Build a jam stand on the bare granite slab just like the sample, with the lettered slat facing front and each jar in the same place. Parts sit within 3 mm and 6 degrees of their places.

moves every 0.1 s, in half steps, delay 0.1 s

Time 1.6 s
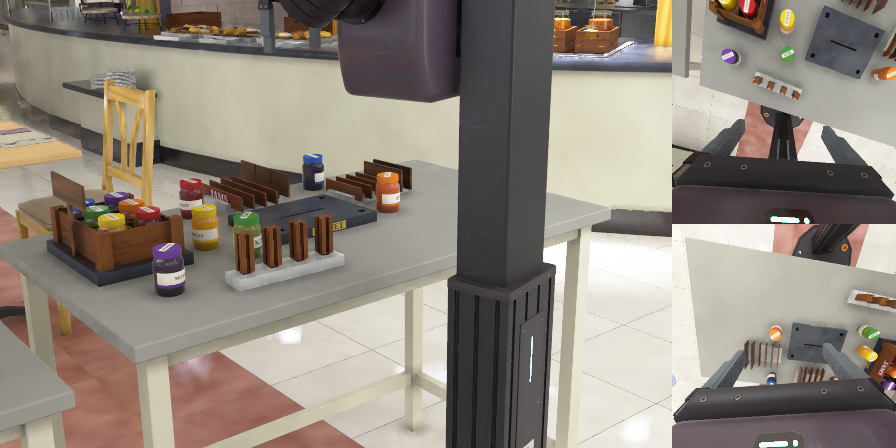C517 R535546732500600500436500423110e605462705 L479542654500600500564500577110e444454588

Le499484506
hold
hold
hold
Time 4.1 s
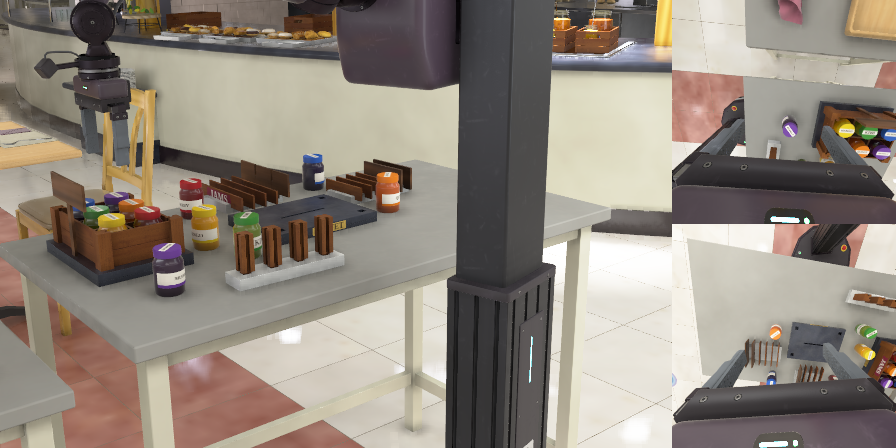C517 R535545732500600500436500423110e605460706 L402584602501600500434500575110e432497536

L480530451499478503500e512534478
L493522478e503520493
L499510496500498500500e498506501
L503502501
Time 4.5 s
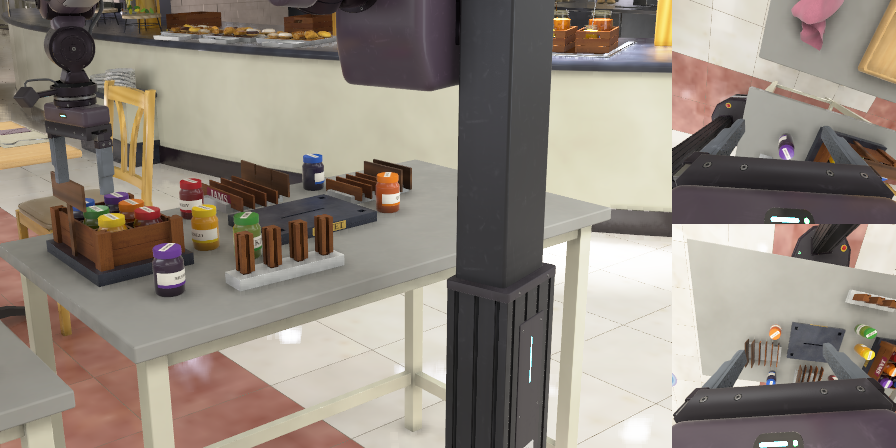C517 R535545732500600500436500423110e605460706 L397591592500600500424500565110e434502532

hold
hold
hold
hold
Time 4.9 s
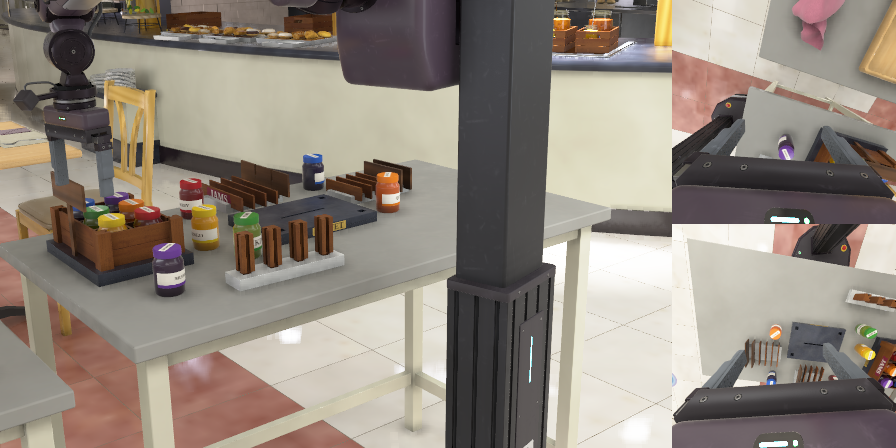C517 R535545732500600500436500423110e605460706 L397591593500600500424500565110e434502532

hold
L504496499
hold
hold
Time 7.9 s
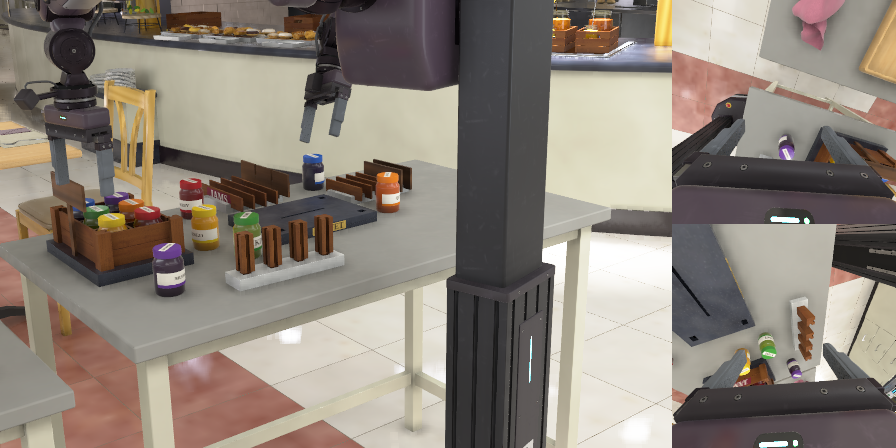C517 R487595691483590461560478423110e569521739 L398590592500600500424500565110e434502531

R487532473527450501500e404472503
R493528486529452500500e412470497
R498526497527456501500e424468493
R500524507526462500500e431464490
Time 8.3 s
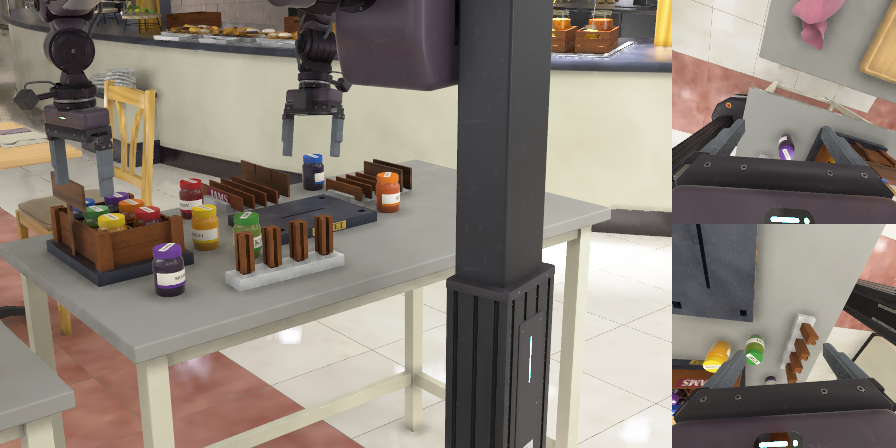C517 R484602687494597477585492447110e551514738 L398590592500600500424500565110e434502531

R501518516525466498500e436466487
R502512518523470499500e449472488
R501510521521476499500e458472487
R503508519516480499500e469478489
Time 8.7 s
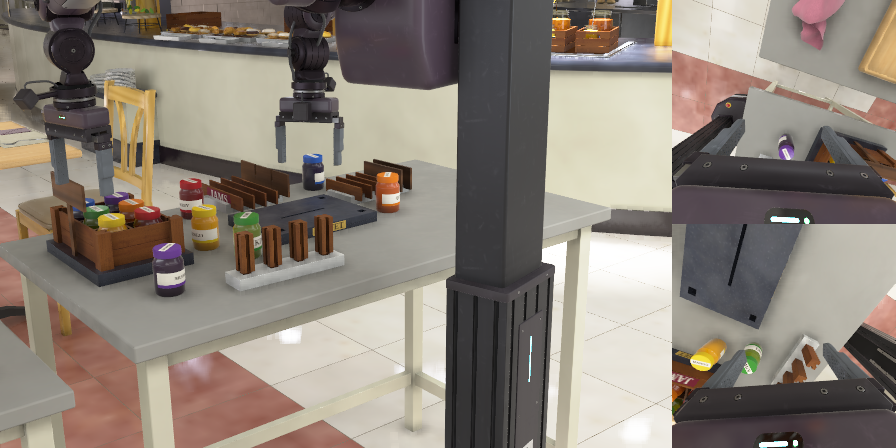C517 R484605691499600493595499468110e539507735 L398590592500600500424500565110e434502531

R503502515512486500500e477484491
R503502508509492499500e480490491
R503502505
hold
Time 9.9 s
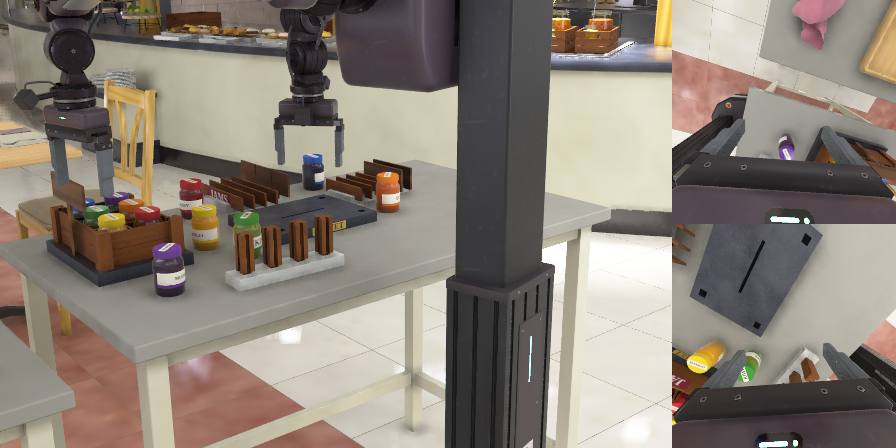C517 R484606693500600500597500475110e536505734 L398590592500600500424500565110e434503531

hold
R505502492500494500460
R509506480500484500460
R514518452500462500460
R519528426500442500500
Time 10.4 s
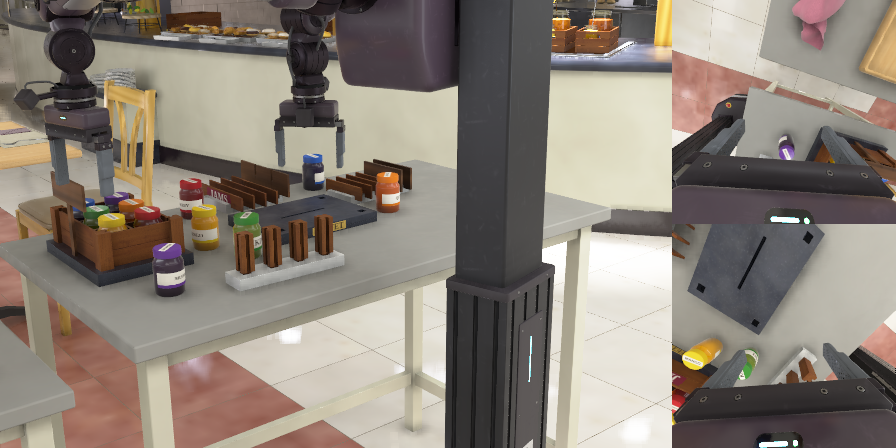C517 R485608688500600500599500490110e533506733 L398590592500600500424500565110e434503531

R521534408500428500500
R521536400498424501460e431520459 Le494496506
R520536413498432501460e438518459
R517532431498446501468
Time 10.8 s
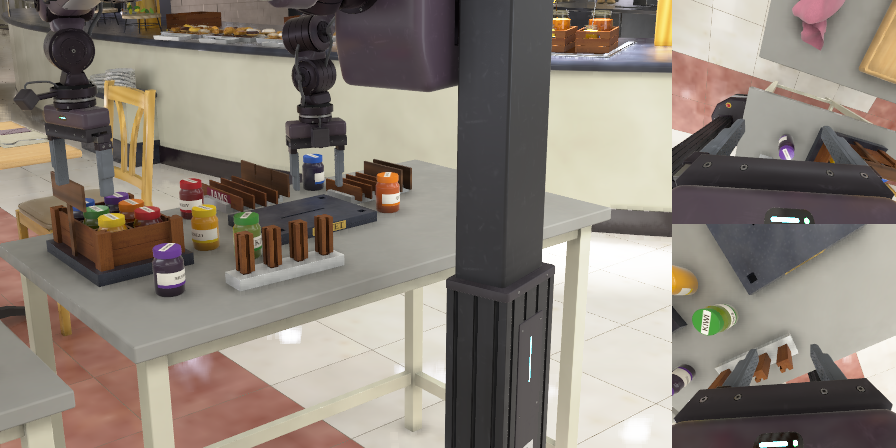C517 R489615670500600500593500538070e519510724 L397590592500600500424500565110e434503531

R513528461500468500500
R507522486501486502500
R505514497
hold
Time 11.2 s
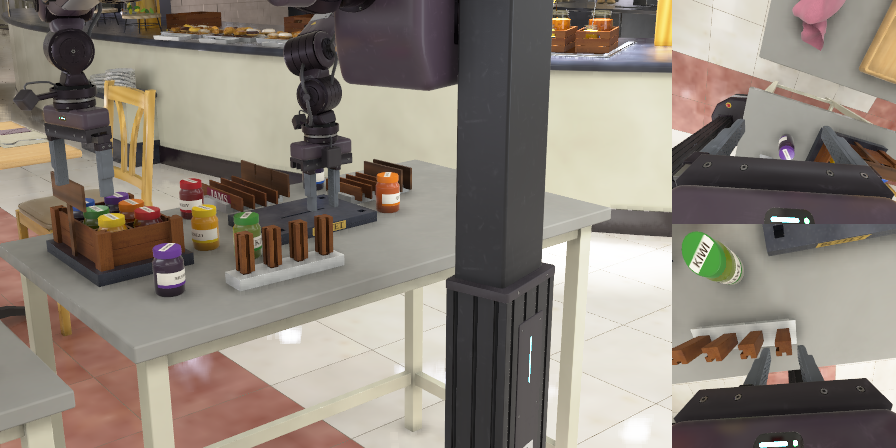C517 R491621662500600501582500557038e515514720 L398590592500600500424500565110e434503531

hold
hold
hold
hold
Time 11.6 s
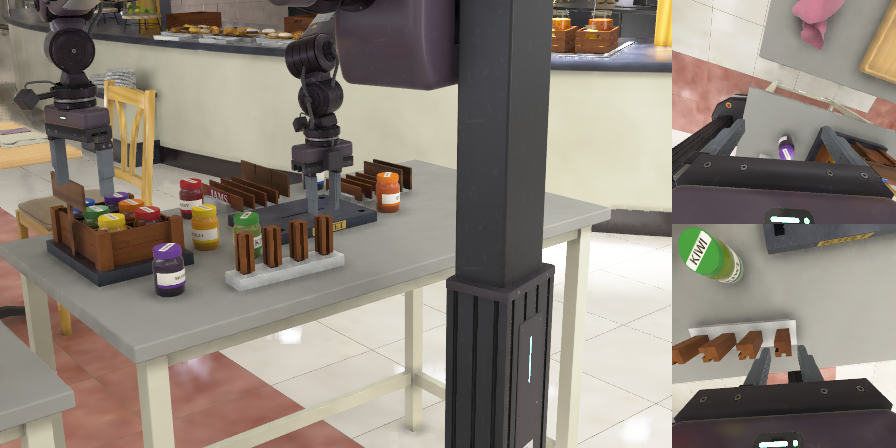C517 R491621662500600500582500557038e515514720 L398590592500600500424500565110e434503531

R503516501
R502532499
R502536499497502499500
R502532499497502499477
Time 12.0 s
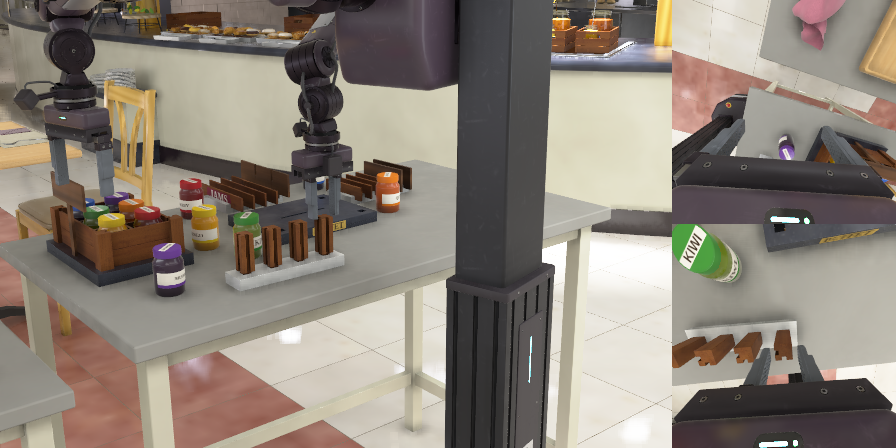C517 R490626662500600500583500556038e514517720 L398590592500600500424500565110e434503531

R503520501500500500500
R503508501
hold
hold
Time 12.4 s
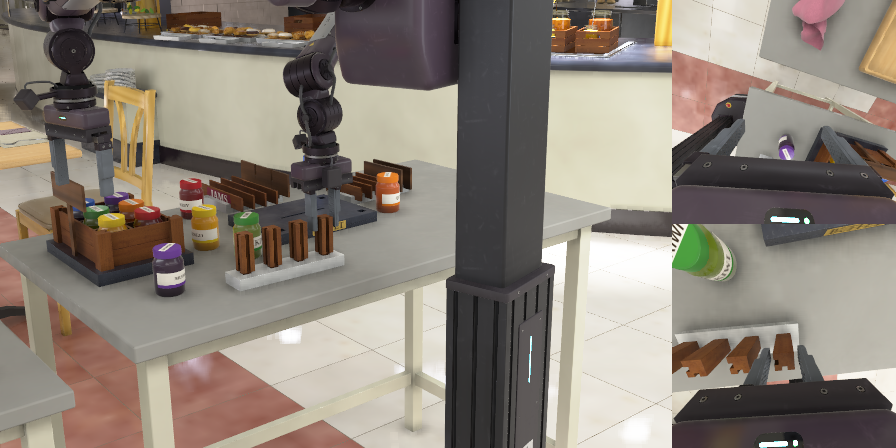C517 R490630662501600500583500556030e514519719 L398590592500600500424500565110e434503531

hold
hold
hold
hold
R503482501
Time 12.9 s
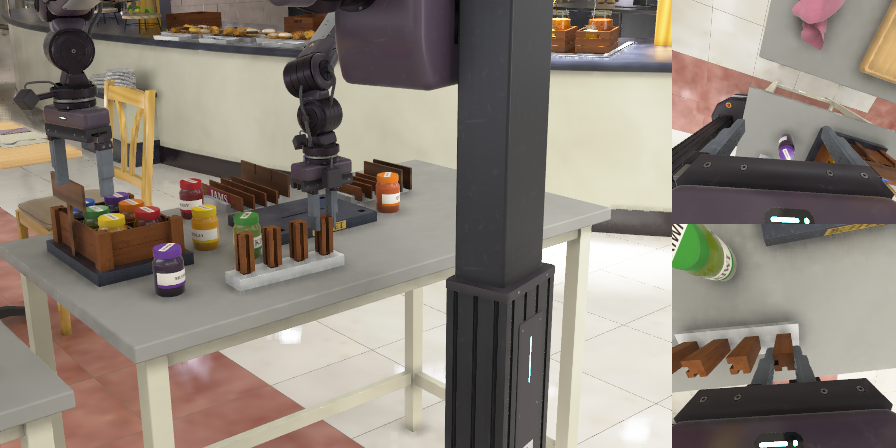C517 R490630662501600499583500556025e514519719 L398590592500600500424500565110e434503531

R503466501
R503464501
R504470502
R502480511
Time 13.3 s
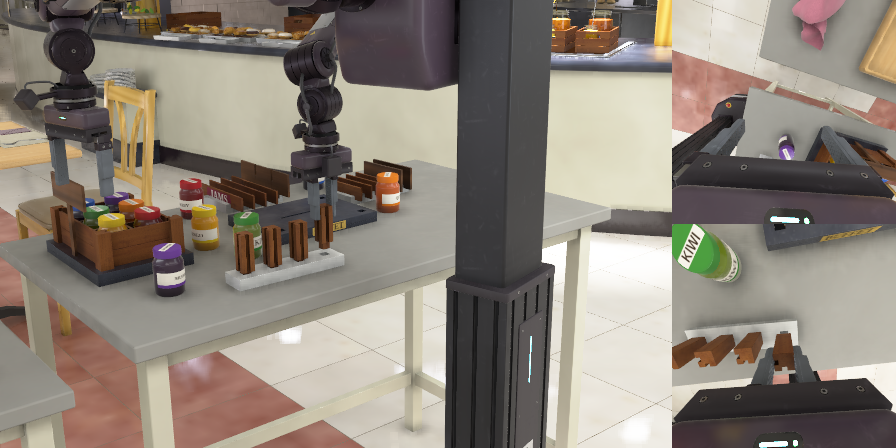C517 R490623662500600500583500556025e515515721 L398590592500600500424500565110e434503531

R502492525e513486513
R501500564e534476530
R501500600500498500500
R500498621
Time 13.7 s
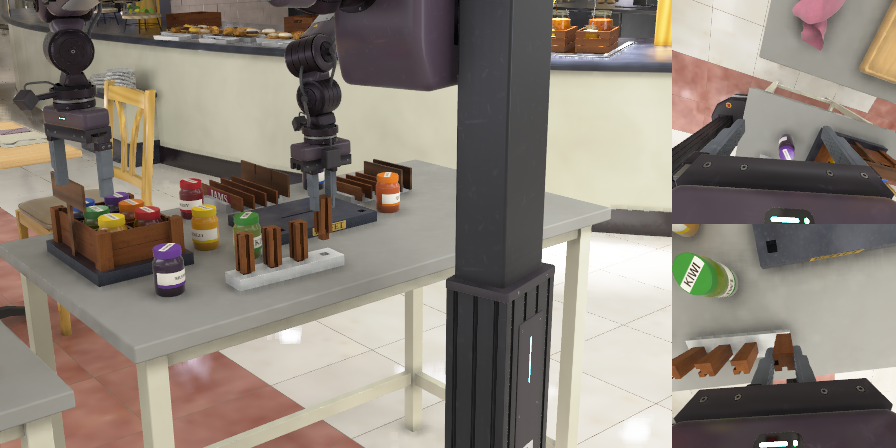C517 R490622679501600499582500557025e523511727 L397590592500600500424500565110e434503531

R501498630498498501500e585492547 Le496496505
R501500630e586500540
R501500630501498502500e573508529 Le496496505
R500498631503496501500e560506518
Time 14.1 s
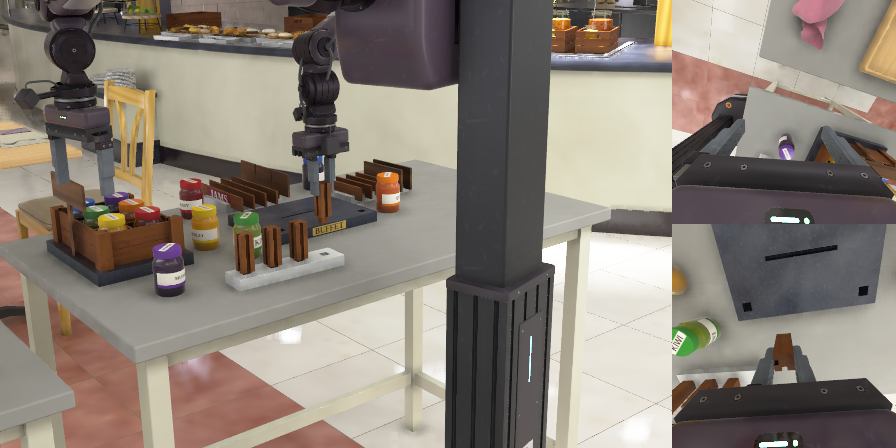C517 R489622705500600499582501558025e542509736 L398590593500600500424500565110e434503531

R501500630e538498511
R497498631501498502500e532504508
R499498630e522512505 Le495492508
R501500630500498500500
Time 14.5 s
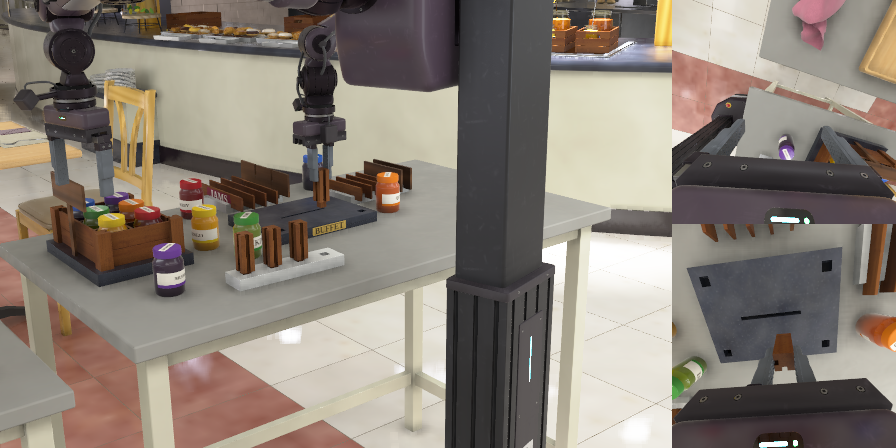C517 R489622737500600499581500559025e550510738 L398590592500600500424500565110e434503531

R501498630
R502500616500498500500
R501500597
R500504559503498501500
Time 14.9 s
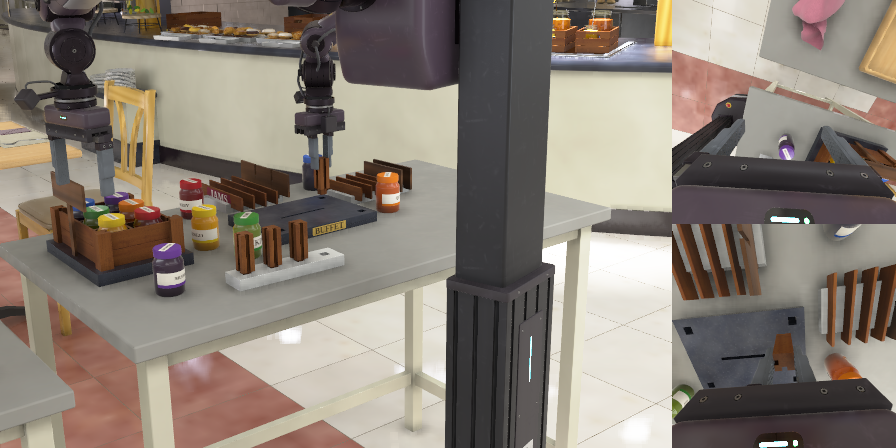C517 R488622760501600498580501560025e547512738 L398590593500600500424500565110e434502531

R502508525
R503506505
hold
R502500499
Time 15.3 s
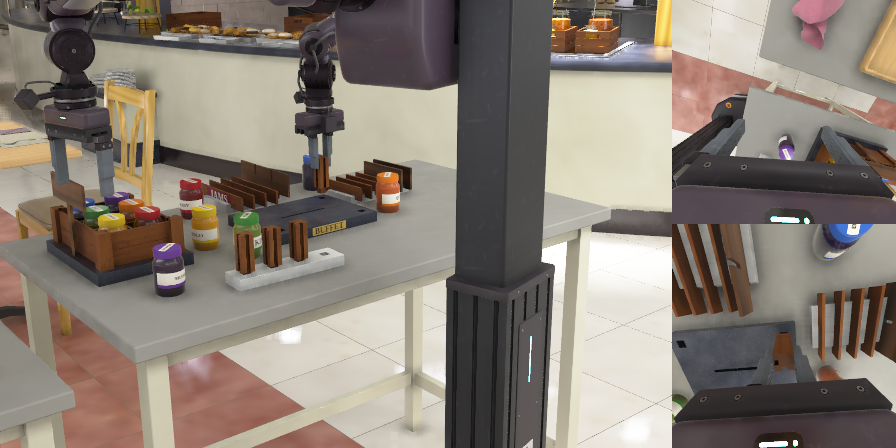C517 R488624763500600499579500561025e545513737 L398590592500600500424500565110e434502531

hold
hold
R503508498
R504516495
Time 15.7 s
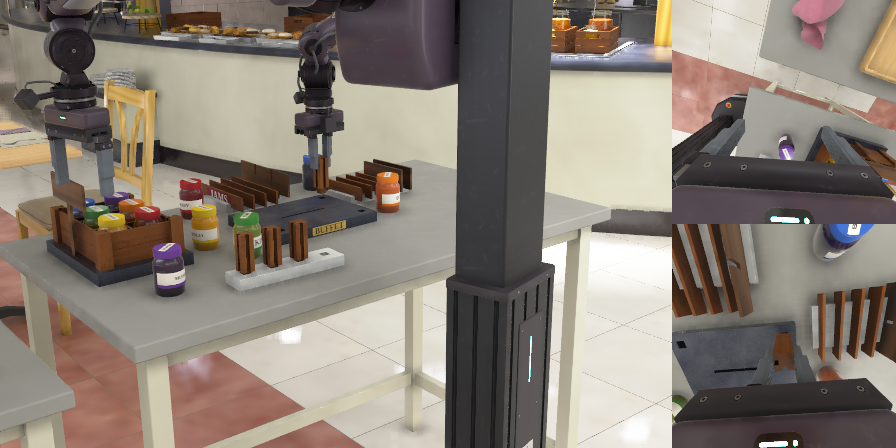C517 R488625763500600499579500561025e545513737 L398590592500600500424500565110e434502531

R502514496
R502508499
R503508498
R503508498
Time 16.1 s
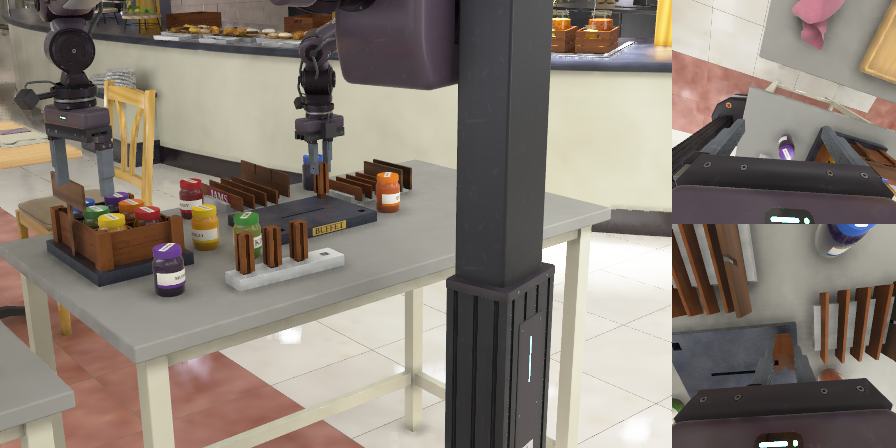C517 R488628763500600499579500561025e544515737 L398590592500600500424500565110e434502531

hold
hold
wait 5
R502502499
R502506499
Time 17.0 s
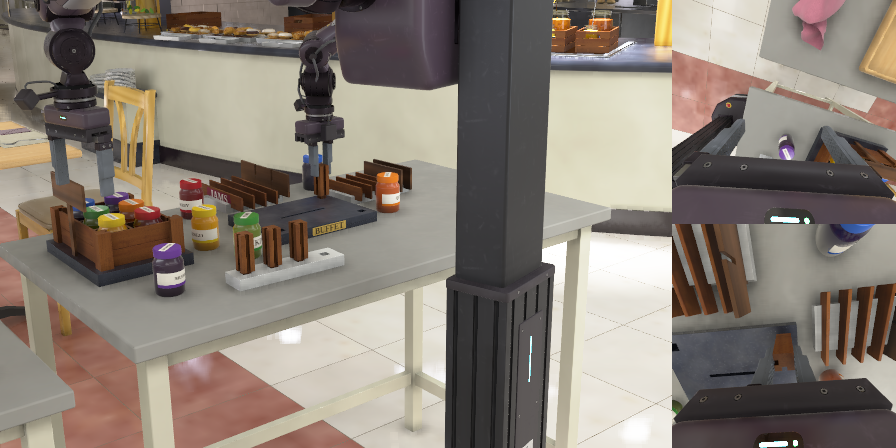C517 R488628763500600499579500561025e544516736 L398590592500600500424500565110e434502531

R503508498
R503508498500498500513
R502506499
R502502499498500501500
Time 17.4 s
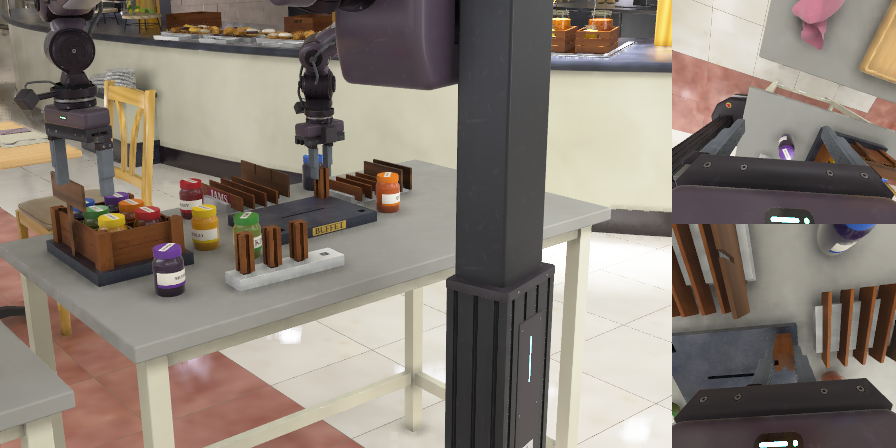C517 R488630763501600499579500561025e543517736 L398590592500600500424500565110e434502531

hold
hold
hold
R504498499
hold
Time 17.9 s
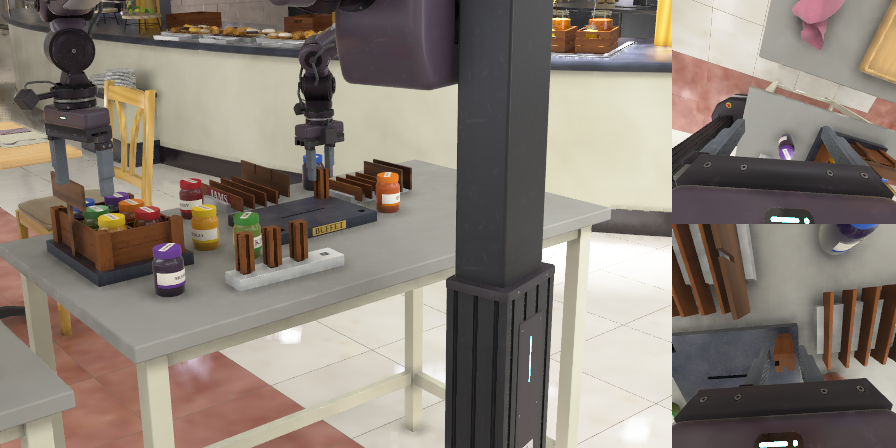C517 R488631763500600499579501561038e543517736 L398590592500600500424500565110e434502531

hold
R503482501
R502464499
R503448498
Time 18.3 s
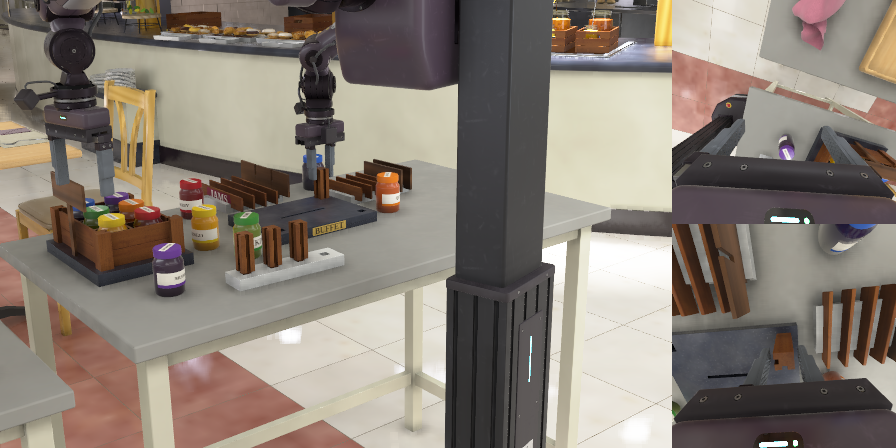C517 R488628763500600499579501561038e545515737 L398590592500600500424500565110e434502531

R503444491500498500500
R499462465500486500500
R494486432500474500500e498480501
R495498401500462500500
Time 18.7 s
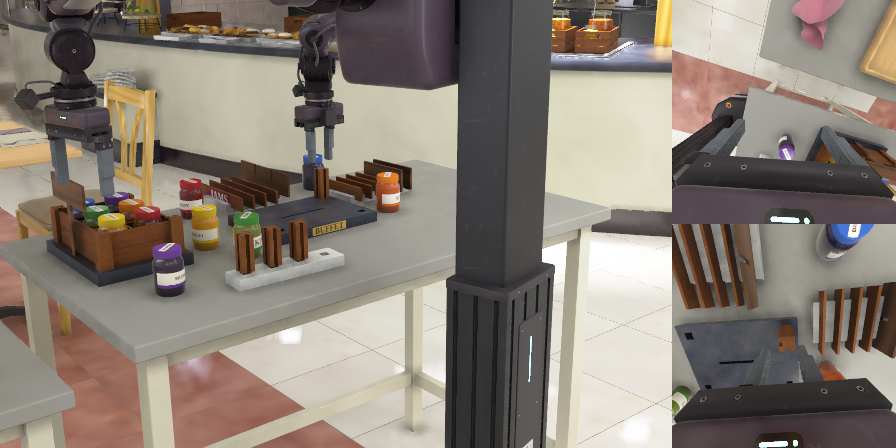C517 R488619755500600499572501569038e548509738 L398590592500600500424500565110e434502531

R492498378500452500500
R489498369500448500500
R489498366500448500500
R490500368500448500500
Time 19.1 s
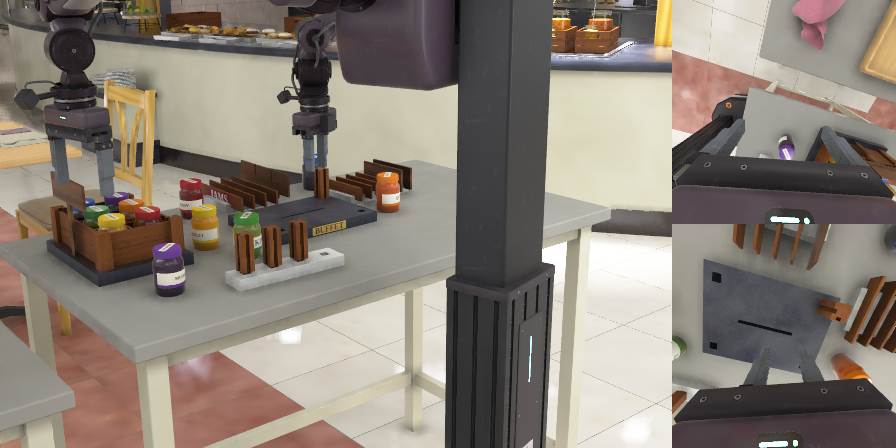C517 R485619727501600500541500591038e545506737 L398590592500600500424500565110e434502531

R490500368500448500500e443494482
R493500368497448499500
R491498370497448499500
R491498370500448500500
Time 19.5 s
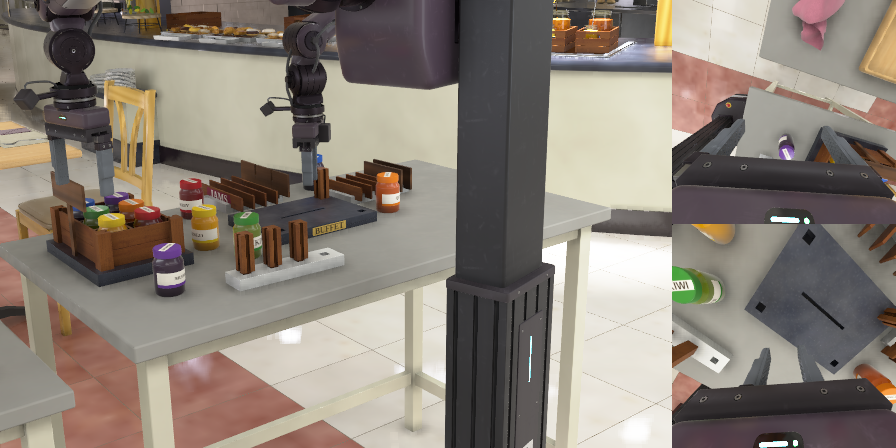C517 R482619697501600500501500600038e532506732 L398590592500600500424500565110e434502531

R493500368500448500500
R492500367498448501500
R490498371498448501500e415506431
R493498383500454500500
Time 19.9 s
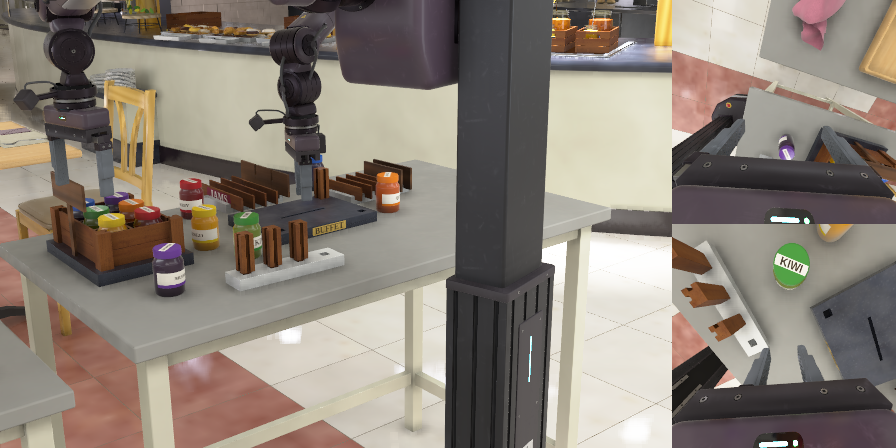C517 R480619672501600500466500594038e513508719 L398590592500600500424500565110e434502531

R494500403500462500500
R498506439498476501500
R502512475498488501500
R504508495
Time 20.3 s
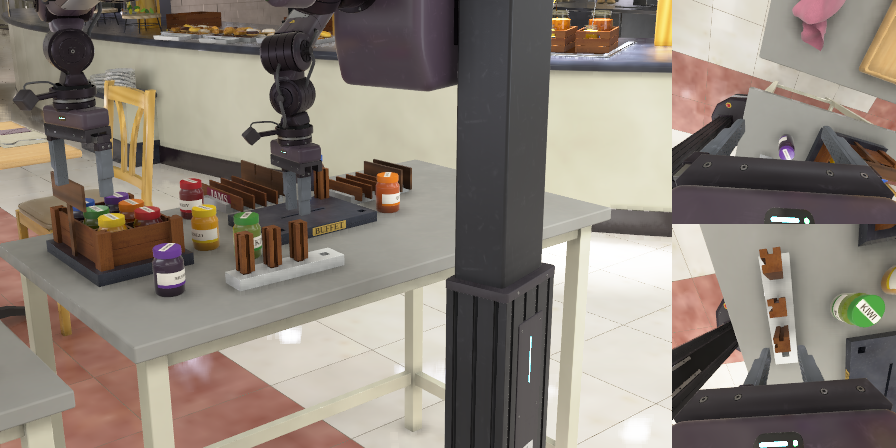C517 R479620653501600500444500583038e504510709 L397590592500600500424500565110e434502531

R503502501
hold
hold
R502518499
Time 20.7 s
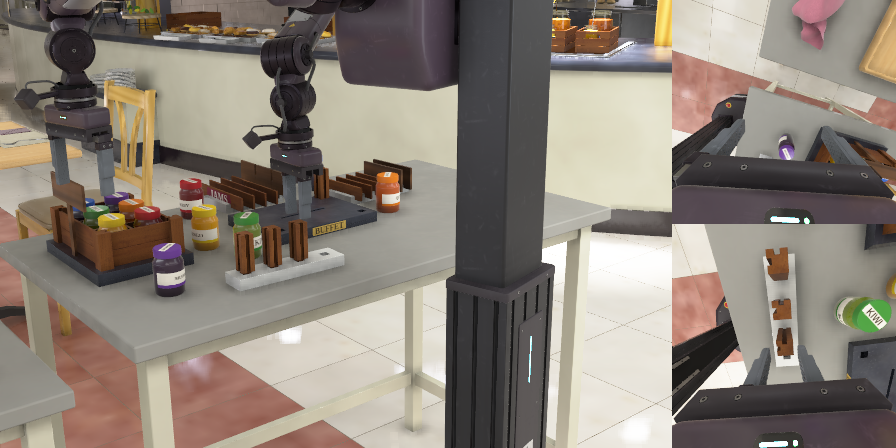C517 R479621653501600500443501582038e504511709 L398590593500600500424500565110e434502531

R501534502
R502538503
R502534503501502502477
R503522501
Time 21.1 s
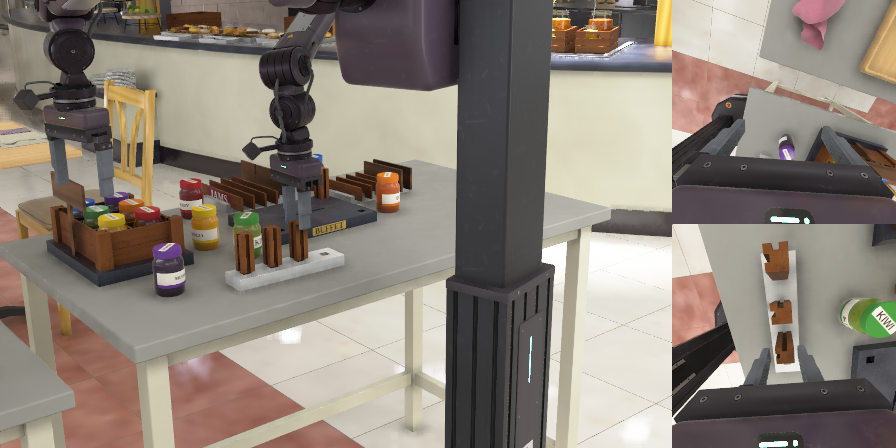C517 R478628654501600500443501582038e504516708 L398590592500600500424500565110e434502531

R503508501
hold
hold
hold
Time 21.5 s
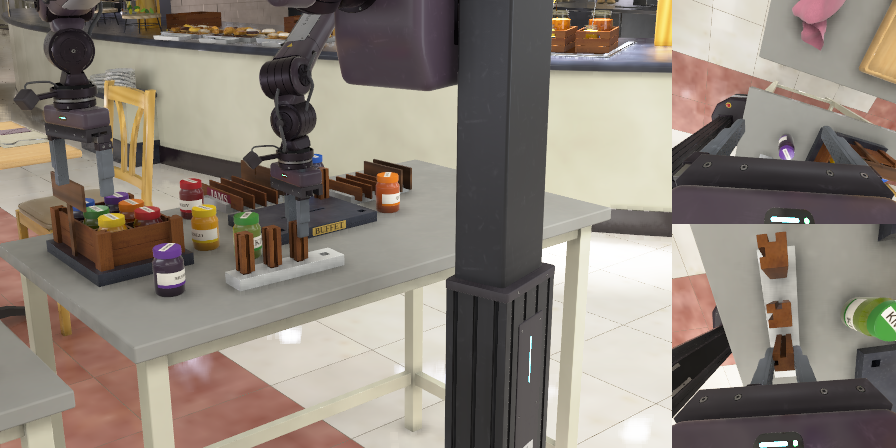C517 R478630654500600500444500583025e503517708 L398590592500600500424500565110e434502531

hold
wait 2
R503482501
R503468501
R503464501
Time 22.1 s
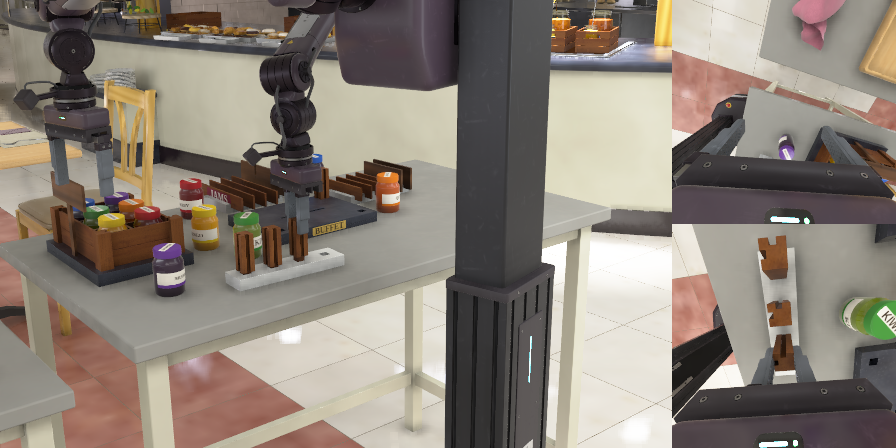C517 R478627654500600500444500583025e504514708 L398590592500600500424500565110e434502531

R504468502
R509480511500504500500
R514492525500514500500
R524498558500532500500
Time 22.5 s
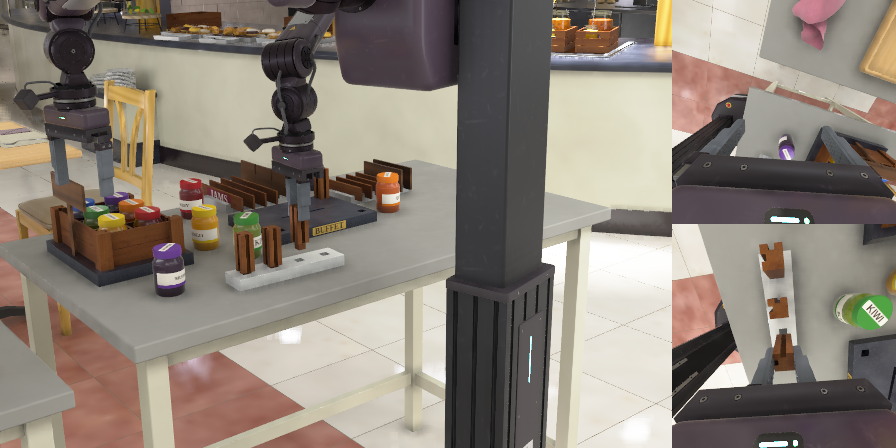C517 R480622656500600500448500586025e506512712 L398590592500600500424500565110e434502531

R540500591500548500500
R549500611500560500500
R553500621500564500500e598486577
R553500621500566500500e603484567
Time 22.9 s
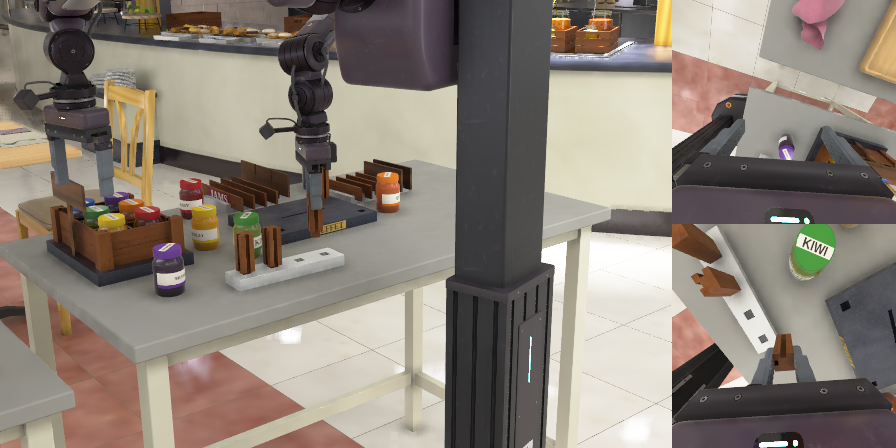C517 R490622683500600500495500600025e525510728 L398590593500600500424500565110e434502531

R550498618500566500500e618502557
R551498619500566500500e625510545
R551500622502566499500e615508530
R551500622500564500500e605498518
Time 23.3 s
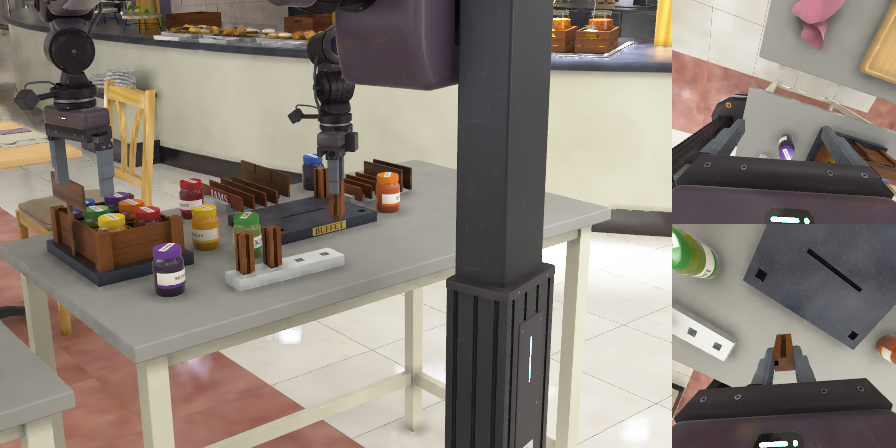C517 R500622707500600500540500592025e552510739 L398590592500600500424500565110e434503531

R550500620500564500500e601508508 L503498501
R547500608500558500500
R540500591502548499500
R524504556502530499500
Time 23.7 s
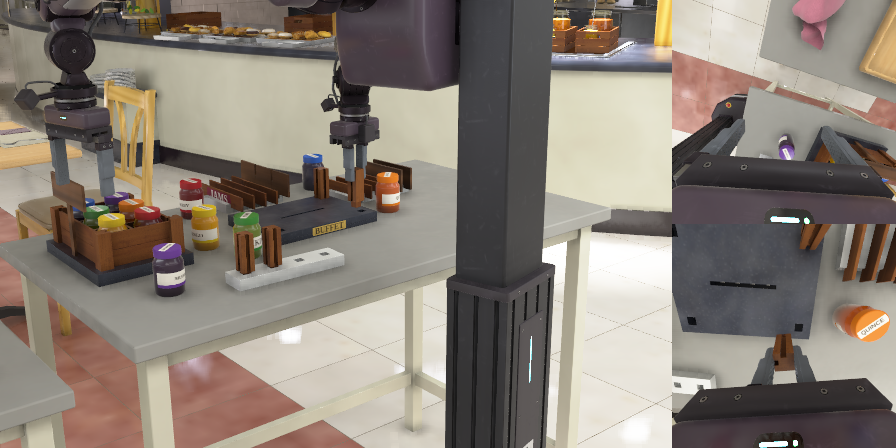C517 R510622731500600499575501566025e571512739 L398590593500600500424500565110e434502531

R511510524500514500500
R503508505
hold
hold
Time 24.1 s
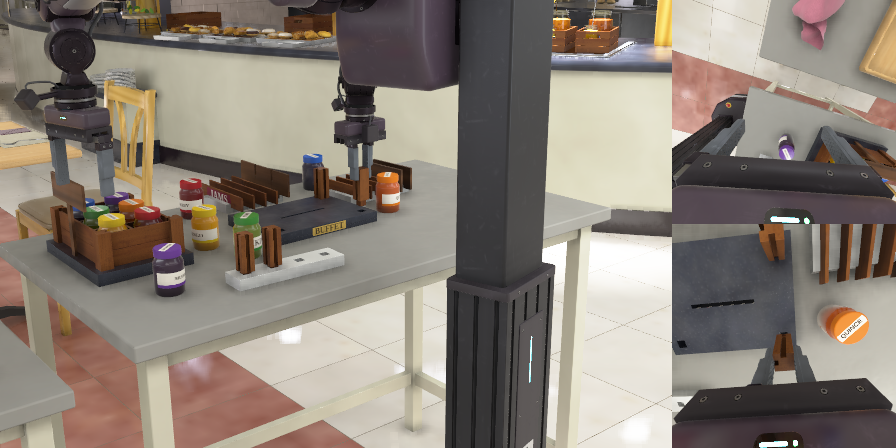C517 R511624734500600499579500561025e572512739 L398590592500600500424500565110e434502531

hold
R503508498
R503518498
R502518499
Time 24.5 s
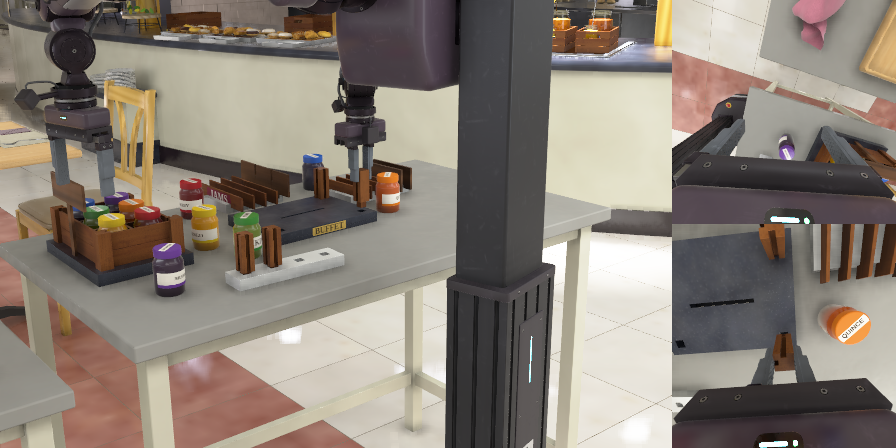C517 R511626734500600499579500561025e571513739 L398590592500600500424500565110e434502531

R502510499
R502506499
R502506499
hold
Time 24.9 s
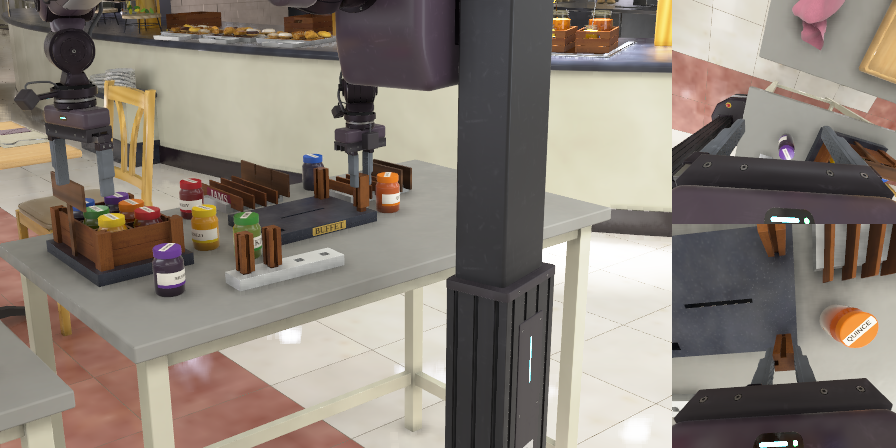C517 R511628734500600499579500561025e570514739 L398590592500600500424500565110e434502531

hold
hold
R502504499
R502508499
R503510501
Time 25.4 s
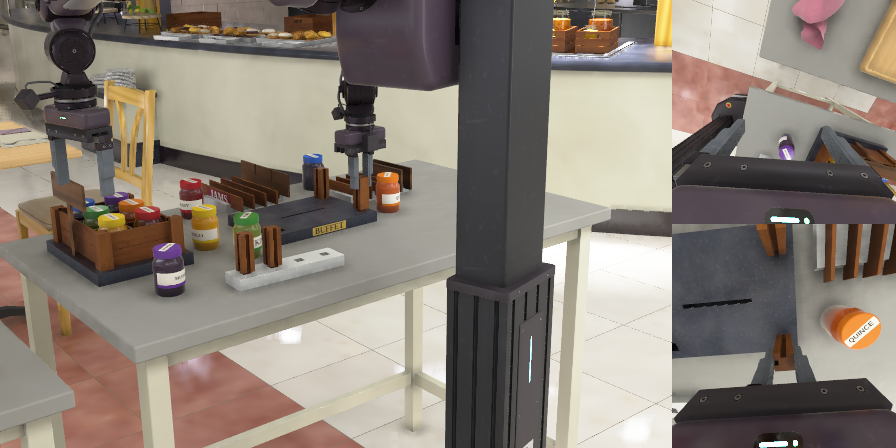C517 R511629734500600499579500561025e570515739 L398590592500600500424500565110e434502531

R503508501500502500513
R503504498
hold
hold
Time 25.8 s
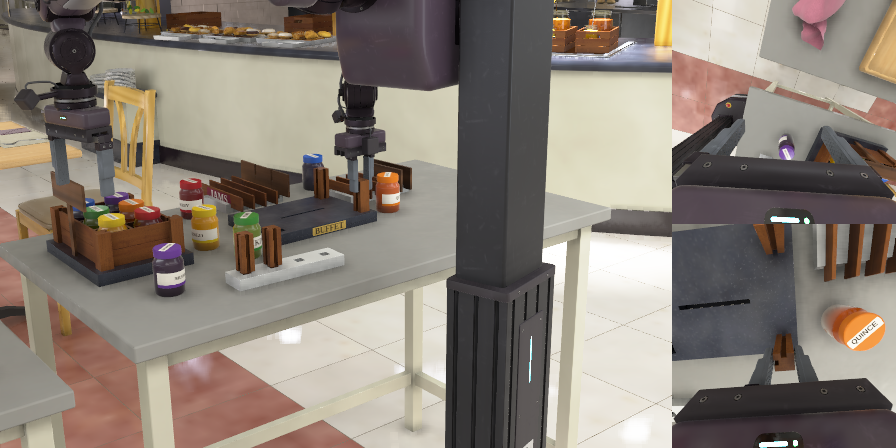C517 R511631733500600499580500561038e570515739 L398590592500600500424500565110e434502531

hold
hold
R503478501
R503456501
R502446499
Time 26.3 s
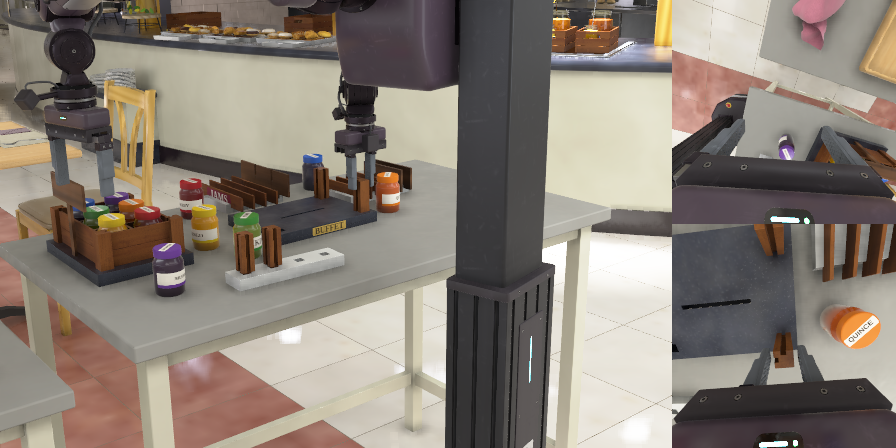C517 R511626734500600499580501561038e572513739 L398590593500600500424500565110e434502531

R503452498
R502470499
hold
hold
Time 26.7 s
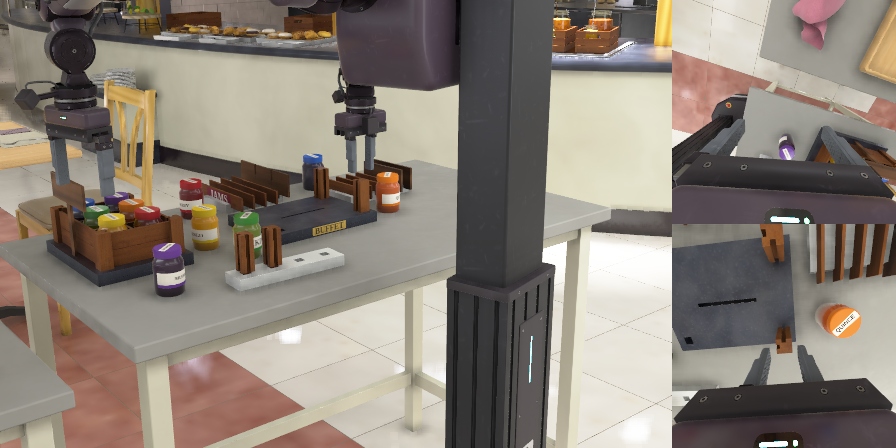C517 R511619734500600499580500561038e574511739 L398590592500600500424500565110e434502531

hold
hold
hold
B500500503
B501499512
